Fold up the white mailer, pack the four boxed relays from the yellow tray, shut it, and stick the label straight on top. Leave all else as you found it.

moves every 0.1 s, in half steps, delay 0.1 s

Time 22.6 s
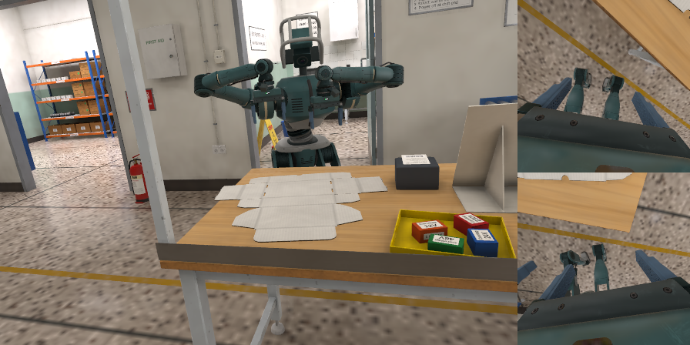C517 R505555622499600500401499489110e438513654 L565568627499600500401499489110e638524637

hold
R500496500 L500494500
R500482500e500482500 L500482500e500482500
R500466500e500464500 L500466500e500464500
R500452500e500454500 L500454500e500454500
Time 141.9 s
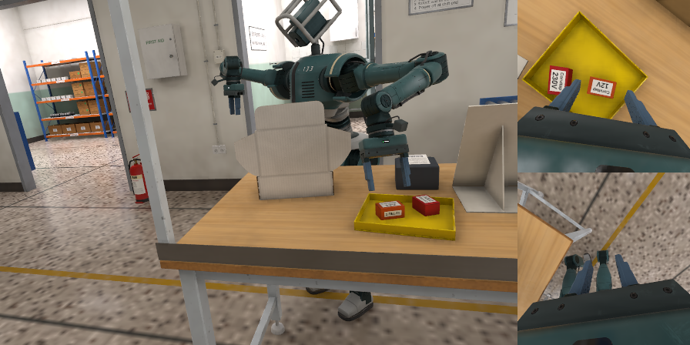C517 R468548654493600496447500585041e462501730 L574582465501593462400500496081e630515532

hold
L498500500
hold
L498500500
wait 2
L499532504
L499562506
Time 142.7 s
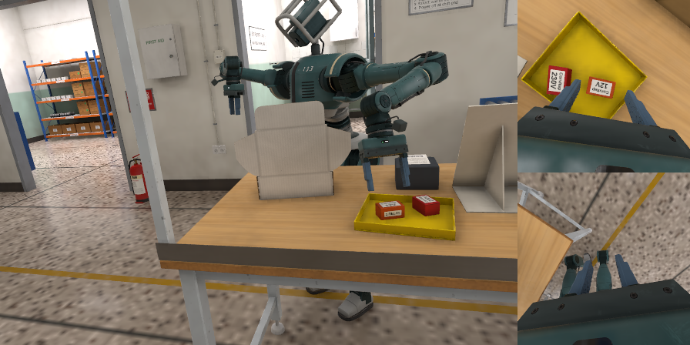C517 R468548654493600496447500585041e462501730 L573582465501593462400500496081e629515532

L499568504
L500554502
L500534502
L500518500
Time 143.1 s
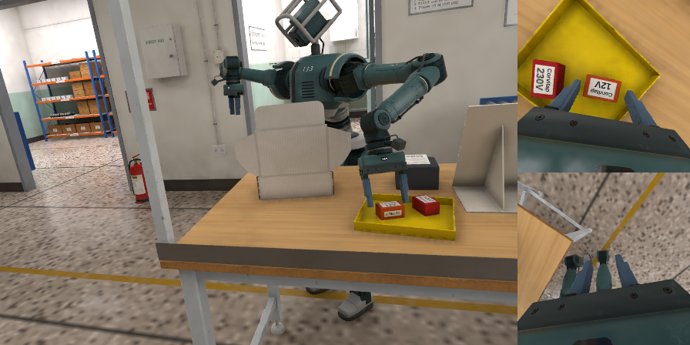C517 R468548654493600496447500585041e462501730 L573595466502593462400500496081e627517530

hold
L500502500
hold
L500500500500500500460
L500500500500500500460
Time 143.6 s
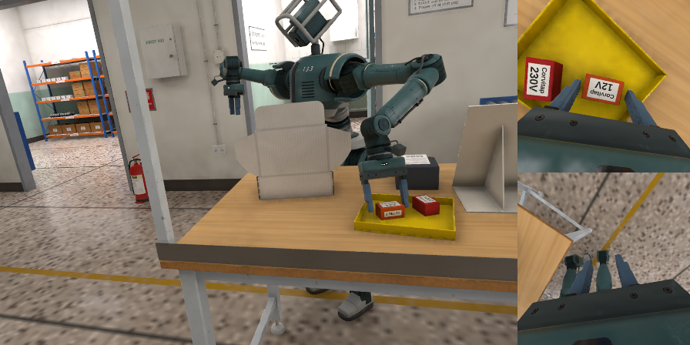C517 R468548654493600496447500585041e462501730 L573597466502593462400500496081e626517530

L500500500500500500460
L500500500500500500460
L500500500500500500460
L500500500500500500490
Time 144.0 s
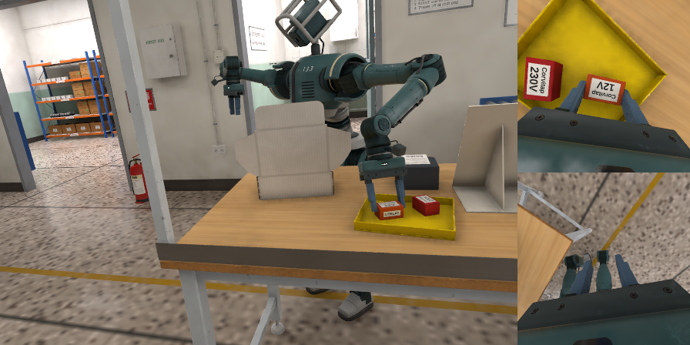C517 R468548654493600496447500585041e462501730 L573597466502593462400500496062e626517530

L500500500500500500490
L500500500500500500490
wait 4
L501458506
L505416515504502499500e533492521
L518412542510504500500
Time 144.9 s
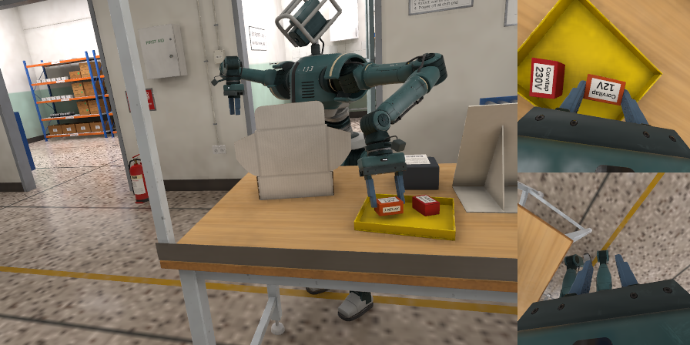C517 R468548653493600496447500585041e462501730 L573591467502593463400500496061e627516531

L529436571516506499500
L536450587518508500500
L537454591520508500500
L532462596523508498500
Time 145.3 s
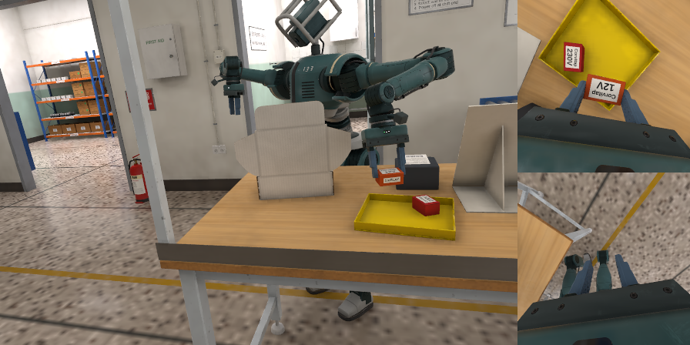C517 R468548654493600496447500585041e462501730 L579578482500596473400500501061e638513539

L525468601523508498500
L516476605523508498500e533492541
L505484607523508498500e526498534
L489490606521508498500
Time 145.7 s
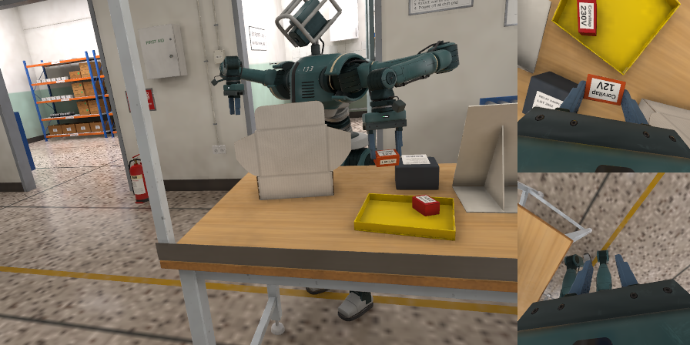C517 R468548654493600496447500585041e462501730 L584571503500599488400500507061e646509549

L474494603518506500500
L451496592513504498500
L430498578508502500500
L414500565
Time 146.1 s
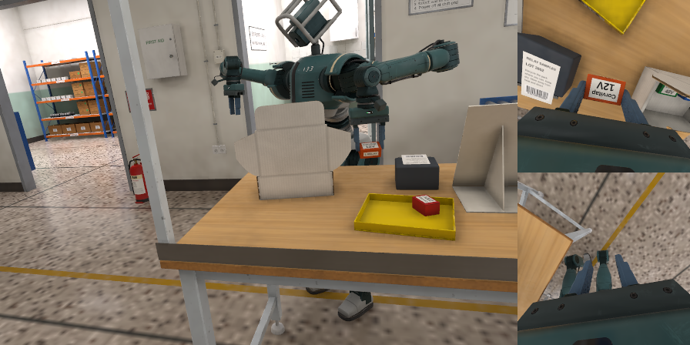C517 R468548654493600496447500585041e462501730 L576570524500600498401501511061e647508551

L408500555500500500500
L403502548496500501500
L399502539491500502500
L396502532489500502500
